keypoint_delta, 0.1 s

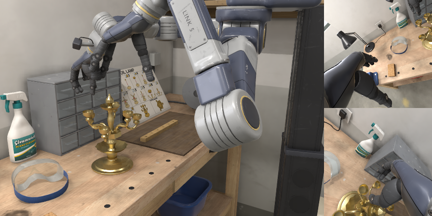R -259 238 1046, 6 100 4, -84 3 54, 46, tips 15 16 124, 24 77 125, 6 77 125, -10 41 64, -22 39 58. L -82 123 694, 0 100 0, 96 0 -28, 96, tips 15 12 123, 21 -106 124, 4 -106 125, -13 -107 122, -28 -104 102. Base. Camera 536, 0 28 96, 100 0 0

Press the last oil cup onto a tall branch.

R500485500497500503505499498t500500500i500500500m500499500r500499501l500500500 L500500500500500500500500500 B500500500
